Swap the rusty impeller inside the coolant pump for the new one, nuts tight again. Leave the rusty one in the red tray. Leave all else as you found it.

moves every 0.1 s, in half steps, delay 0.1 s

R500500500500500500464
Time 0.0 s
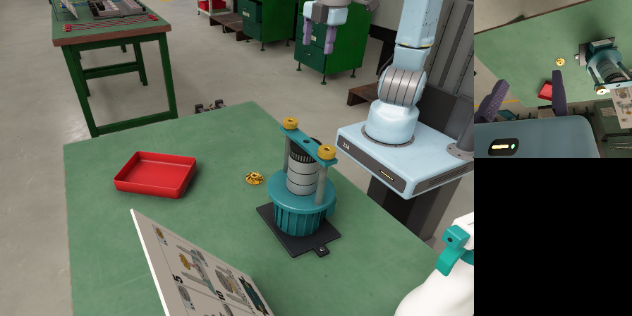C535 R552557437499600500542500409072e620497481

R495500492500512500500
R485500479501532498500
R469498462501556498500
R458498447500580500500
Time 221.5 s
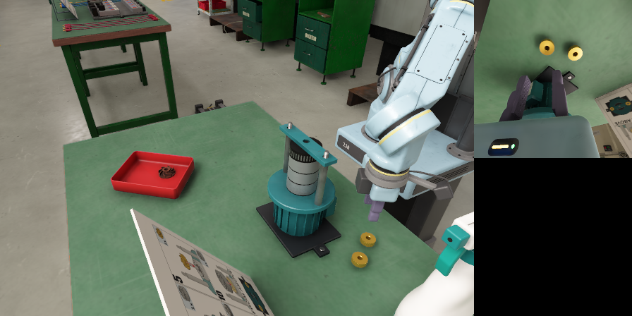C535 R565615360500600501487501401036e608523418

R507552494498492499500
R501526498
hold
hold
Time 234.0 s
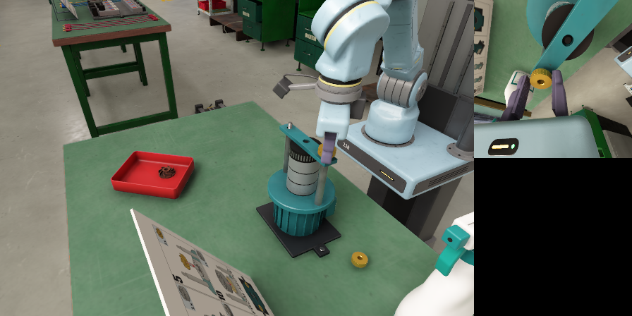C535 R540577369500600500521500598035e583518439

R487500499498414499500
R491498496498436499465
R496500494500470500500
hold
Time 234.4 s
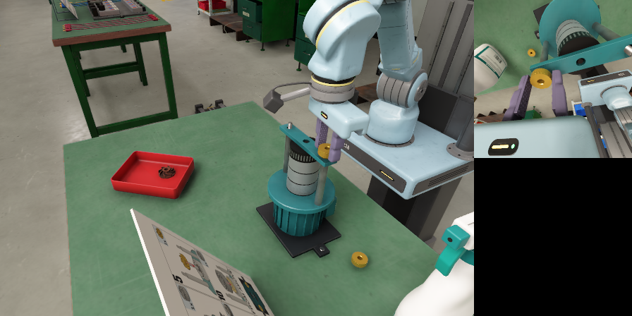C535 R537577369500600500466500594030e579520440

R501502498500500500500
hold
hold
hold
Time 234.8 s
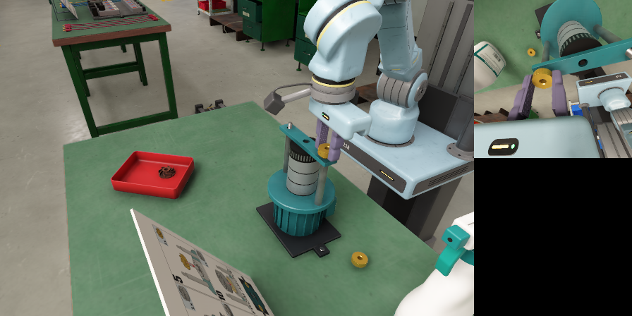C535 R537577369500600500465500594027e579521439

hold
R504500501500530500500
R508500501500564500500
R511500500500586500500
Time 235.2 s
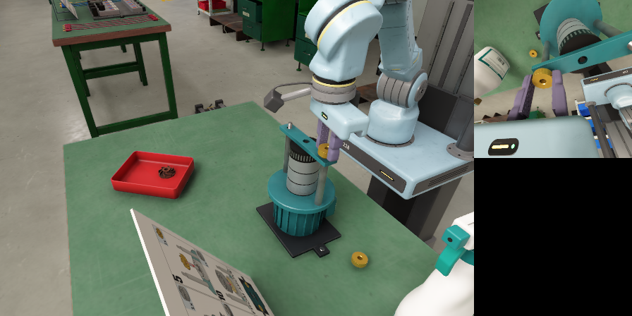C535 R538577369500600500480500598027e579520439

R511500500502596501500
R512500496502602501500
R510500495502606501500
R509500493502604501500
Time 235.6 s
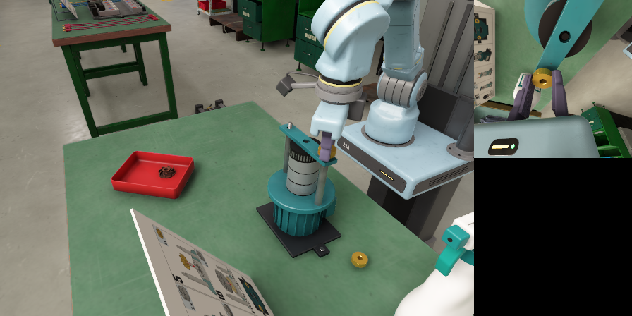C535 R540577368500600500550500586027e583519437

R507500492502602501500
R506500490502604501500
R504500489500606500500
R502500488500608500500
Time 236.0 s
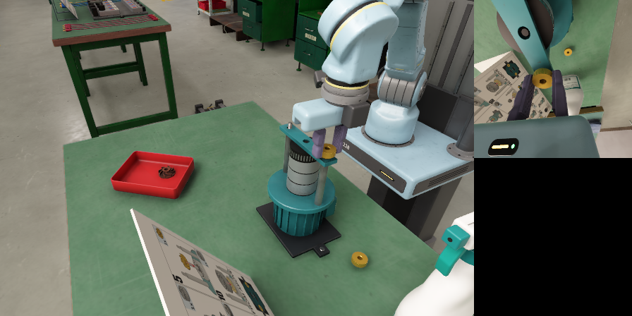C535 R542577366500600500596500526027e588519434

R498500489500610500500
R496500488502608501500
R494500489502610501500
R491500490500614500500
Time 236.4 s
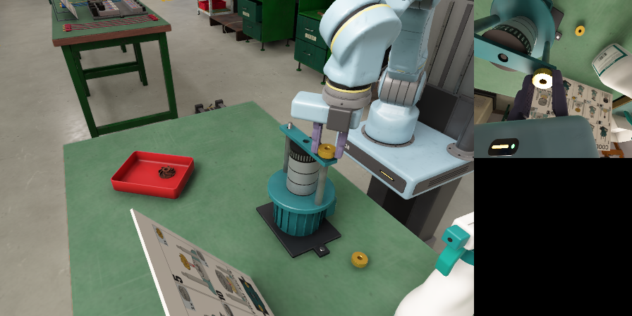C535 R542577364500600500585500447027e590520429

R490500494500614500500e515514473
R487500495500614500500
R486500497502614501500
R485500501502614501500
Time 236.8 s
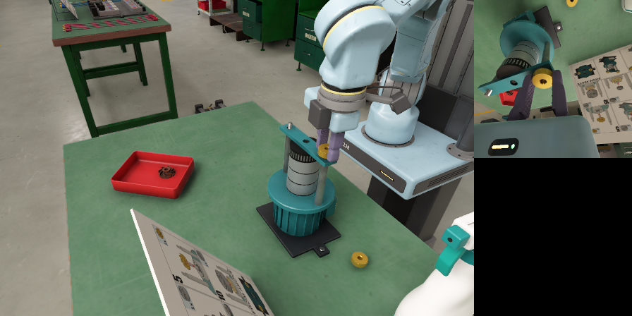C535 R539577362500600500516500401027e593524424

R486500503502612501500
R487500506502614501500
R488500508502614501500
R489500511502614501500
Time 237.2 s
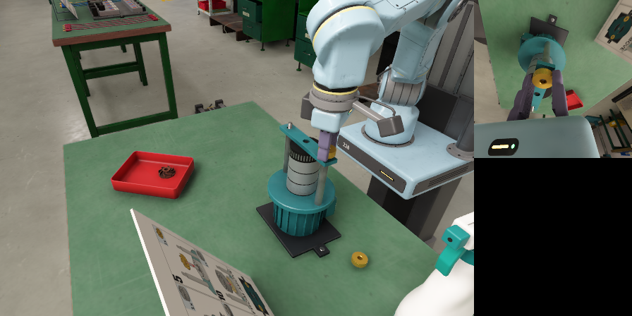C535 R537577363500600500437500423027e595526420

R493500512502614501500
R495500513502614501500
R497500514500614500500
R499500515500614500500e526512478
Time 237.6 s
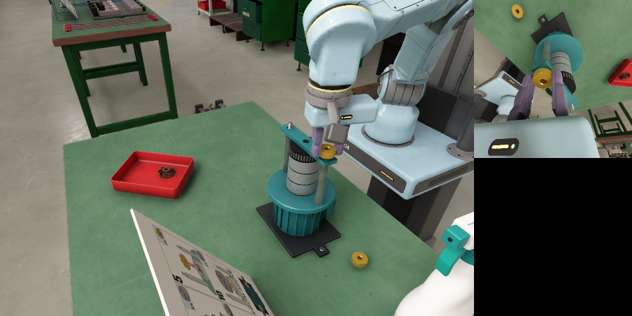C535 R535577365500600500400500498027e599528416

R503500514500612500500
R504500512500614500500
R506500511500614500500
R508500507502608501500
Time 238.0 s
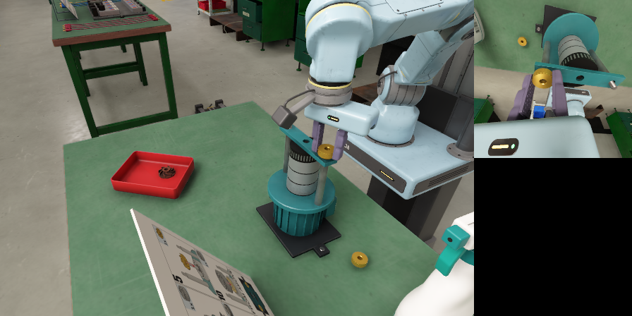C535 R537577368500600500432500573027e605530412

R509500505502596501500
R505500504500572500510
R502500505500538500508
R499500504500502500500
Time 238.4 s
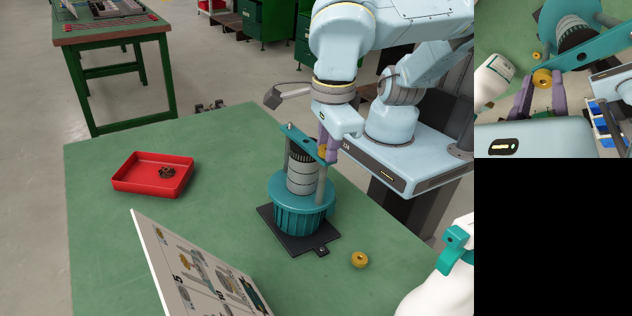C535 R538577369500600500488500599032e609534407

R495502502500464500500
R491502501500432500500
R488500498500406500500
R487500491500392500500
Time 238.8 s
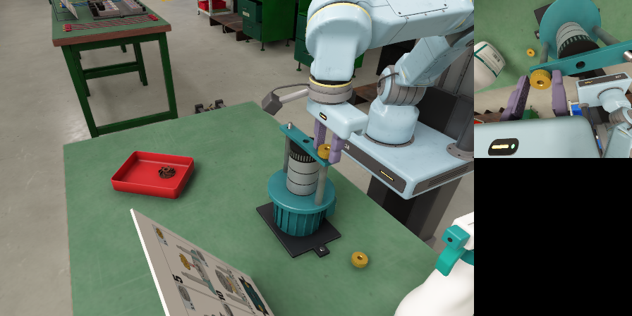C535 R537578369500600500456500590035e608532409

R488500487500386500500
R492500486500386500500
R495500485498386499500
R498500484498388499500
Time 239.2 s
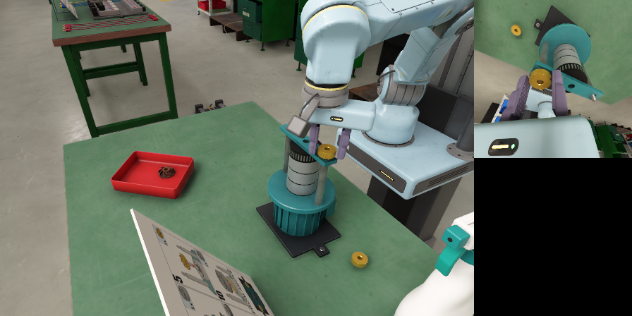C535 R535578367500600500403500526035e601529414

R502500484500388500500
R506500483500386500500e484498509
R508500486500386500500
R511500487500386500500
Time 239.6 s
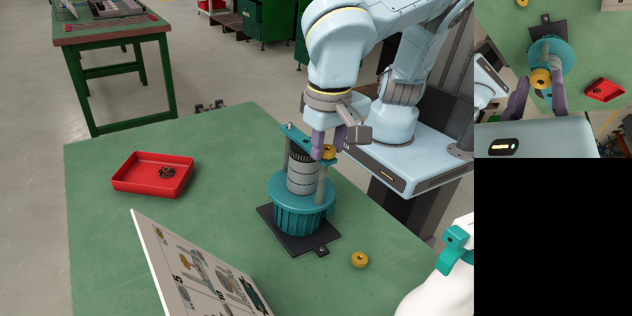C535 R535578363500600500417500444035e596528418

R513498490500386500500
R516500493501388498500
R516500498501388498500
R517500500498386499500
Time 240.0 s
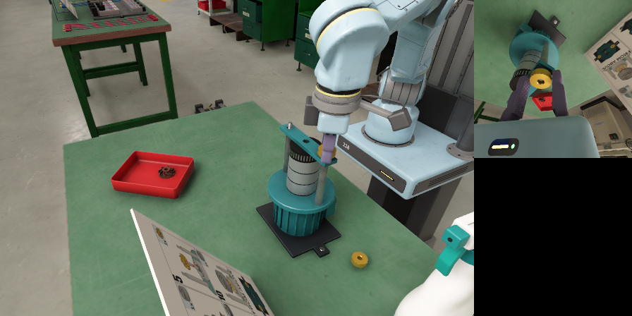C535 R538578361500600500488500401035e593526421

R516500504498386499500
R516500508500386500500
R513500509500386500500
R510500513500388500500
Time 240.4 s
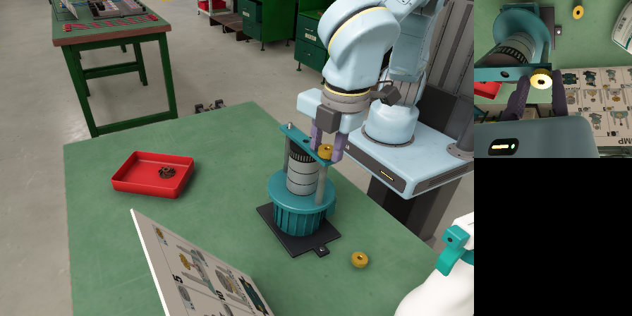C535 R541578362500600500567500426035e592522426

R508500514500390500500
R505500515498390499500
R502500516498392499500
R498500516500392500500e490492520
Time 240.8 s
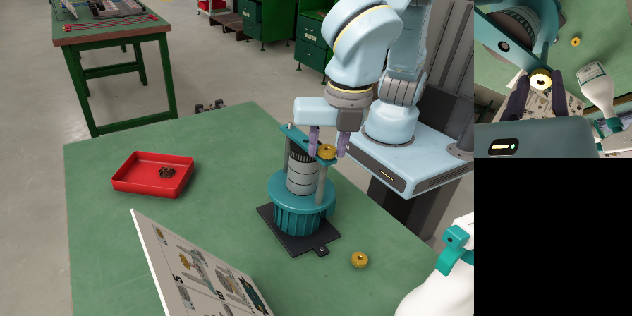C535 R543578365500600500600500500035e589520432

R497500514500394500500e490496515
R493500512500396500500e485496518
R489498513500398500500e480498518
R487498510498398499500e479500515
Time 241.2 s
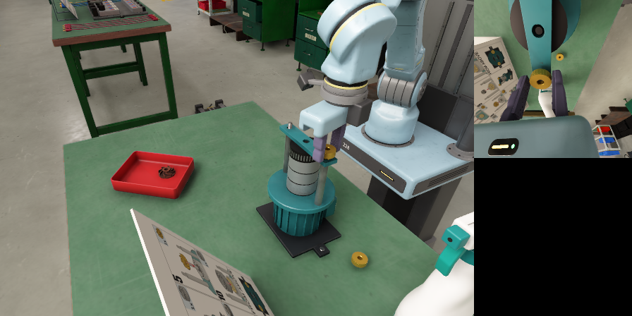C535 R542578369500600500571500571035e586518436

R487500506499396497500
R486500503500396500500
R485502501500402500500
R487500499500414500500
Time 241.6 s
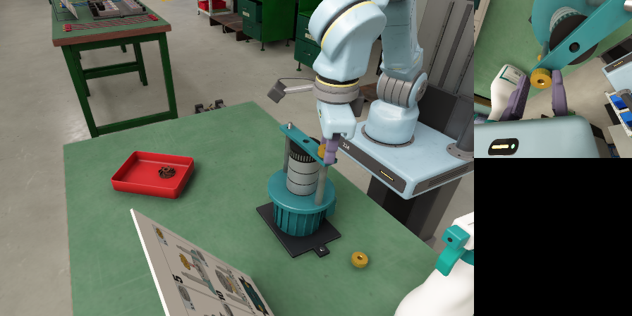C535 R539577370499600500501500600035e582519439

R491500496500436500465
R498500495500468500500
R502502494
R501500498
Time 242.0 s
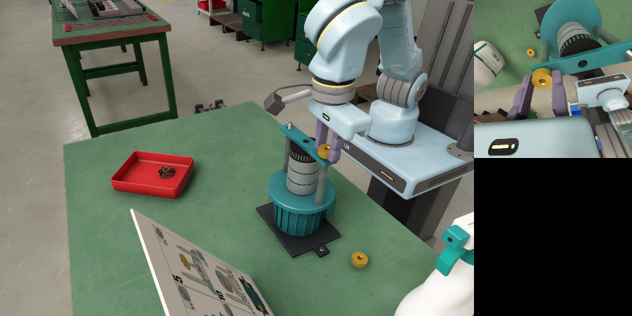C535 R537577369499600500463500593029e579521439

hold
hold
hold
hold
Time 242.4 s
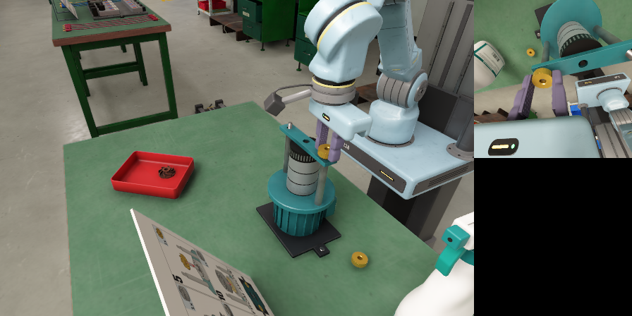C535 R537577369499600500464500593028e578521439

R504500500500532500500
R508500501500564500500
R511498500500584500500
R511500498500596500500
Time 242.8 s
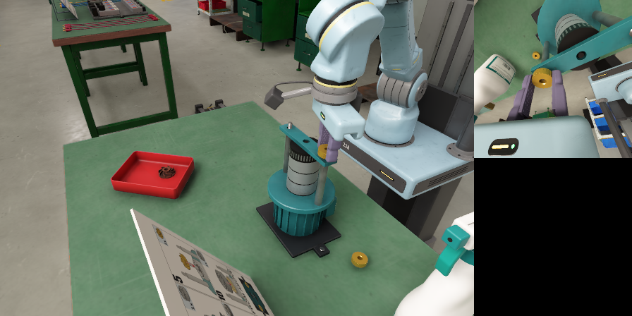C535 R538577369500600500494500600028e580520439

R512500496500600500500
R511500494500602500500
R509500493500604500500
R508500490502606501500
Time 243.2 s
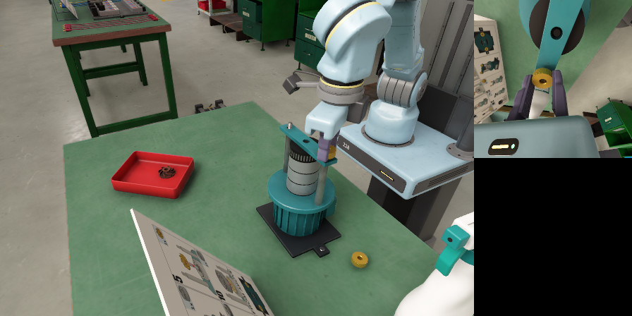C535 R541578368500600500564500577028e584519437

R506500490502606501500
R504500489502606501500
R502500488502606501500
R499500487502608501500
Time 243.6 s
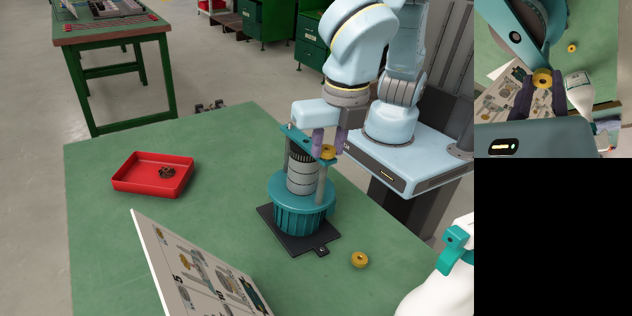C535 R542578366500600500600500508028e588519433

R496500488500608500500
R494500489500610500500
R491500490502610501500
R490500492502612501500e515514472
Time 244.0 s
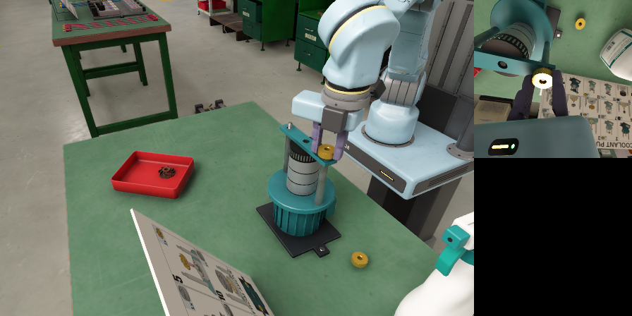C535 R541578363500600500574500433028e591521428

R488500493502612501500
R486500497502612501500
R485500499502614501500
R486500503502614501500
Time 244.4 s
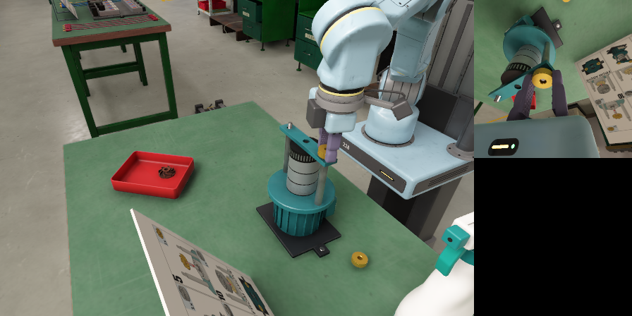C535 R539578362500600500499500400028e593524423

R487500506502612501500
R488500508502612501500
R490500509502612501500
R491500512503610499500
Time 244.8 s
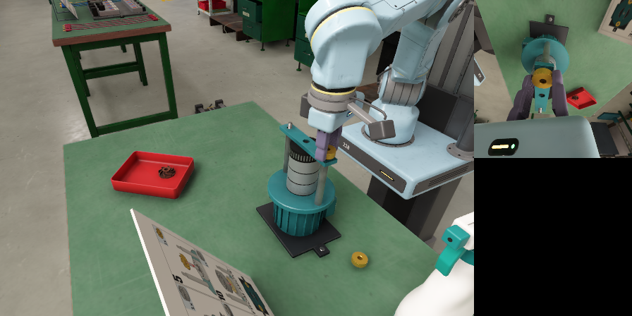C535 R536578363500600499424499435028e595526420

R495500513503610499500
R497500514502612501500e523512479
R499500513502612501500e526514478
R502500511500612500500e526512478
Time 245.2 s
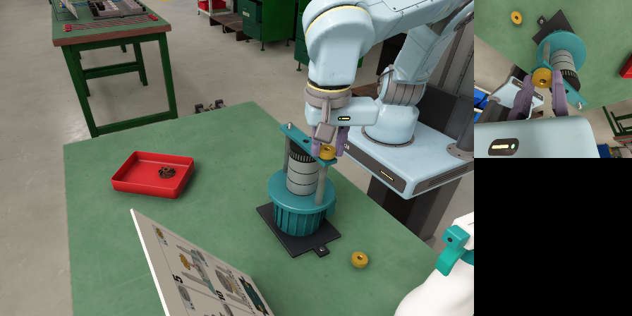C535 R535578366500600500401500513028e600528416

R504500512500606500500
R505500508500592500500
R504500506500568500500
R500500504500536500500
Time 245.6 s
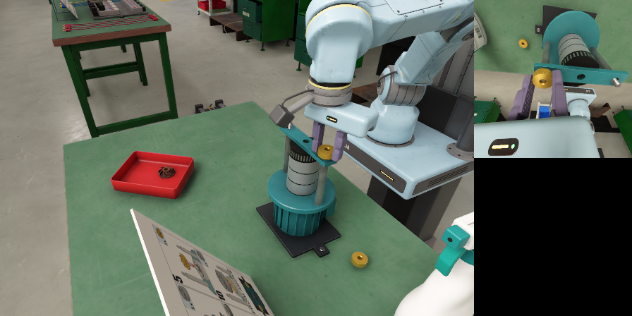C535 R536578368500600500434500575027e605530412

R499500502
hold
hold
R501500503500524500500
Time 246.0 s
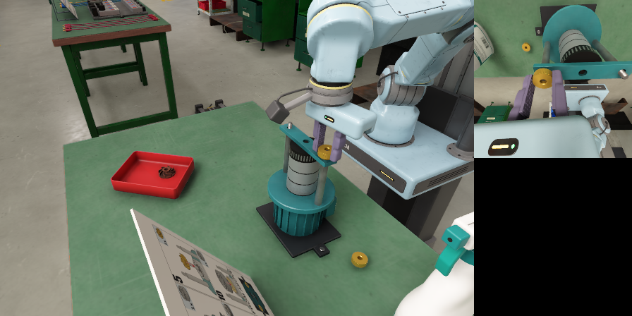C535 R537578368500600500441500581027e606531411

R506500502500548500500
R507500503500558500500
R507500503500554500500
R506500502500536500500
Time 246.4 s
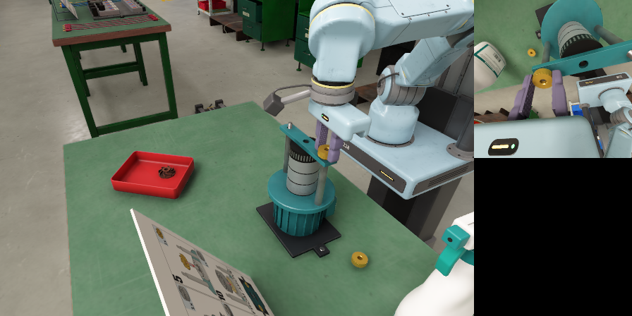C535 R538578369500600500469500595027e608533409

hold
hold
R500500500500502500510
R500500500500502500508
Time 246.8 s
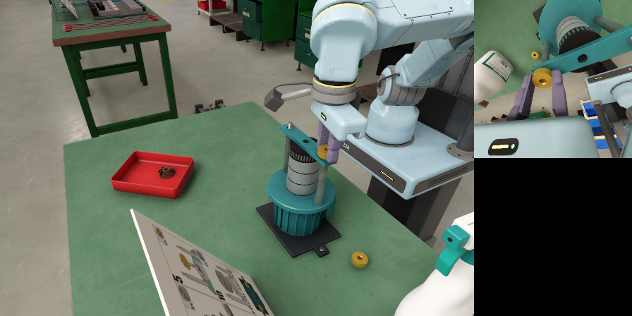C535 R538578369500600500479500598028e610533408

hold
R501500498
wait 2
R499486502
R500472504500498500500
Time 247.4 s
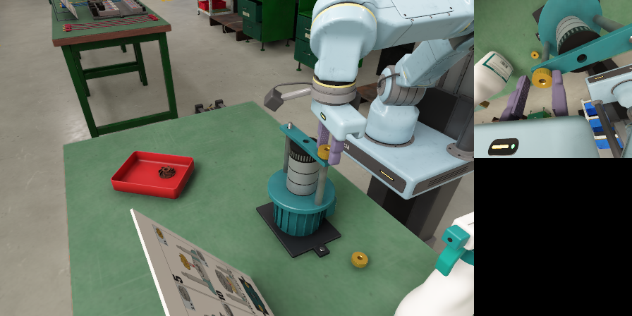C535 R538578369500600500480500598036e610534408

R510466506500488500500
R524472509500472500500
R549480517500446500500
R567492521501424498500
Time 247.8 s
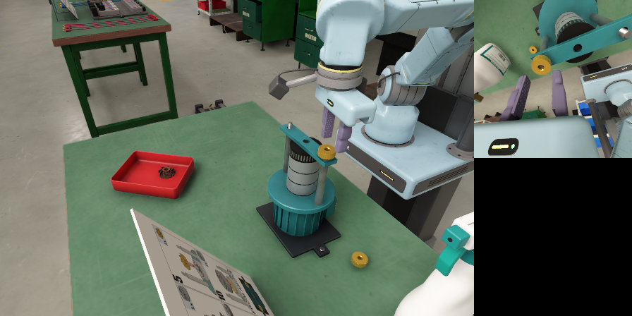C535 R541572370499600500470500595036e611530411

R571506517501412498500
R560520506500410500500
R547532495500408500500
R534540483500406500500
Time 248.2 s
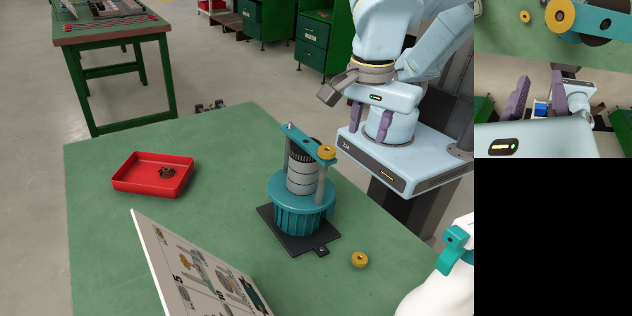C535 R554573373500600500420500560036e621519421

R522552472500408500500
R512558464501408498500
R502568456501408498500
R497572452498408499500
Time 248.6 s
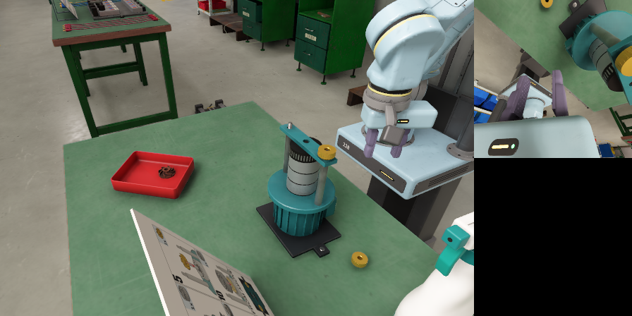C535 R560583368500600500400500494036e619518422

R496572449498408499500
R494574448500406500500
R494576448500406500500
R495576451498410499500
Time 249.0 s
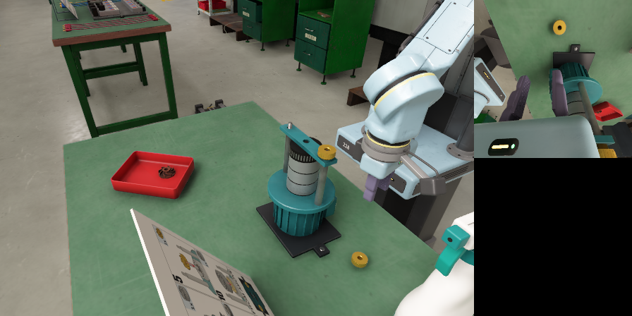C535 R559599357500600500428500431036e611525415

R495582457498422499500
R497588464500436500500
R500572478500462500500e487538472
R499552491500484500500
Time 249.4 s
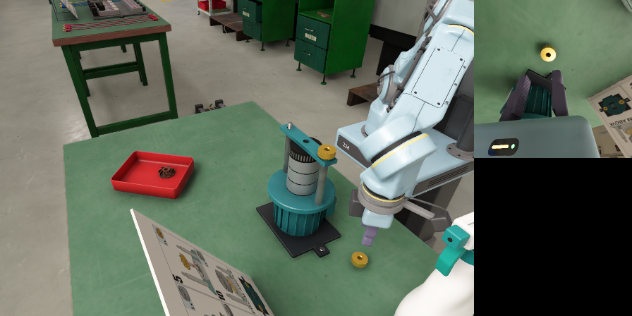C535 R558617348500600500478500402036e603535408

R500526500
R500508500500500500500
hold
hold
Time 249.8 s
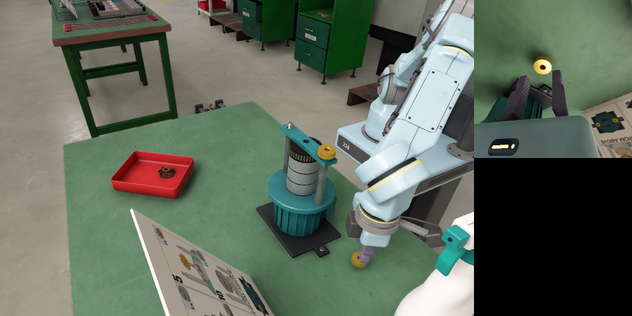C535 R558624346500600500486500401036e602539405

R500520500
R501538503
R500542504
R500530506
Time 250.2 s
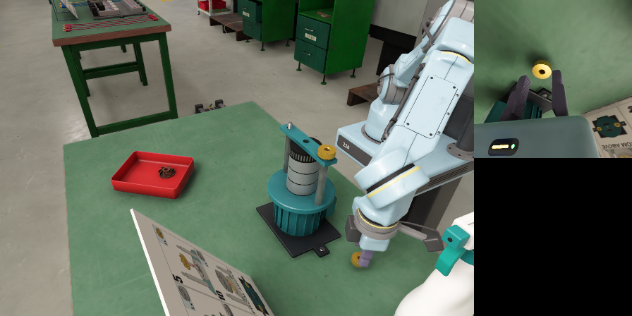C535 R558628346500600500486500401036e602540404

R500516504
hold
hold
R501500498500500500464
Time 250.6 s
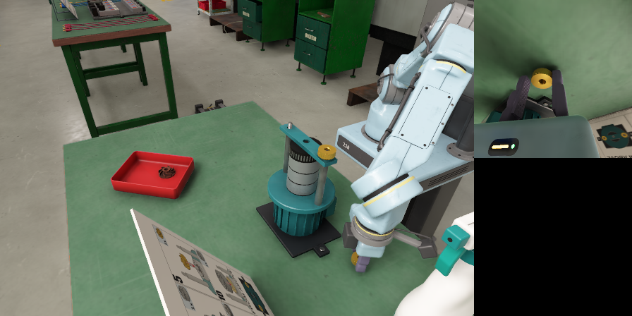C535 R558632347500600500486500401036e601541404

hold
hold
hold
hold
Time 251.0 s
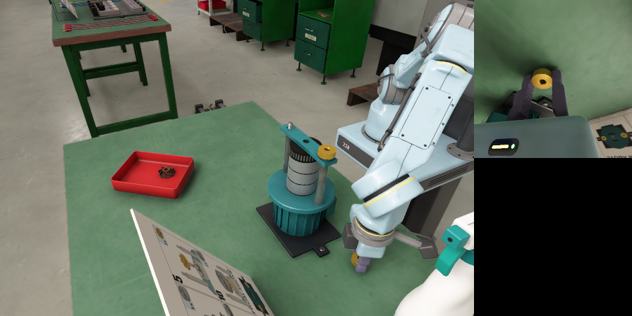C535 R558633347500600500486500401028e601542403

hold
hold
hold
R501478503500498500500
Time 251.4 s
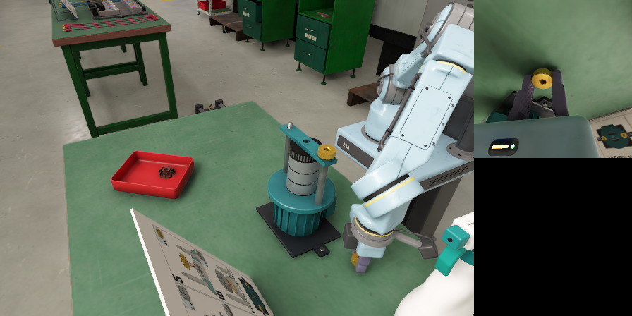C535 R558633347500600500486500401028e601542403

R501454503500494500500
R505426508500482500500
R508410514500464500500
R514402525498440499500
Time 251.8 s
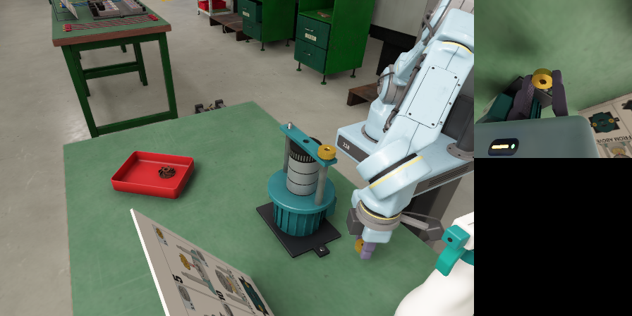C535 R559621348500600500496500400028e602537407

R517404532500424500500
R520406538500414500500
R522406538500408500500
R522406538500406500500
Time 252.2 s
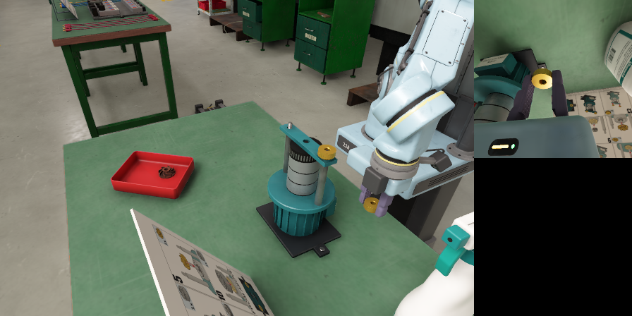C535 R563600356500600500552500414028e603523420

R522408538501406498500
R515412540501404498500
R506418541500404500500
R493432540500408500500
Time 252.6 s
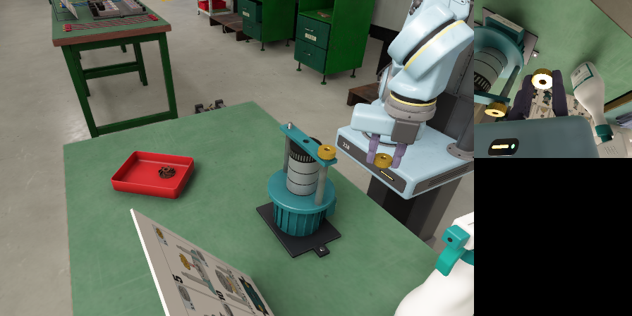C535 R567580364500600500595500469028e603513434

R480446540500412500500
R465458540500414500500
R456468541500416500500
R446480541501418498500
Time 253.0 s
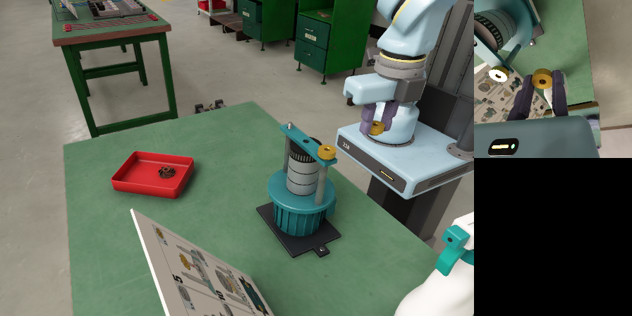C535 R561569373499600500594501534028e601509443

R436490544501418498500e476500519
R427494545498418499500
R423496545498418499500
R421500544500418500500
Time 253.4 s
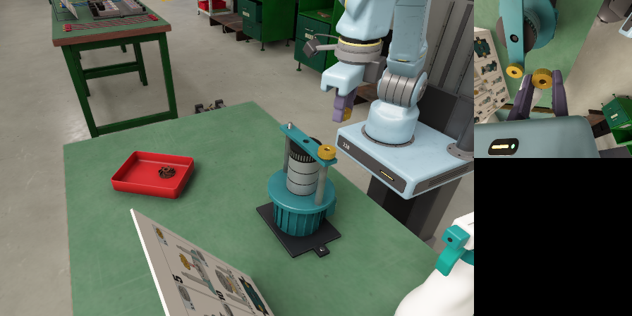C535 R547567383500600500557500582028e596508448

R421504543500418500500
R423506543498420499500
R436512538498434499500
R458520525500456500500
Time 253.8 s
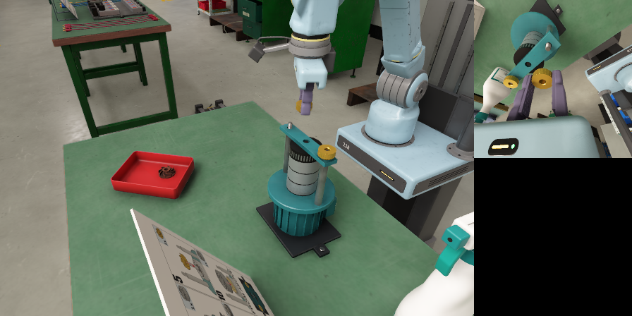C535 R530568392500600500502500600028e586511452

R480518512500476500500
hold
hold
hold
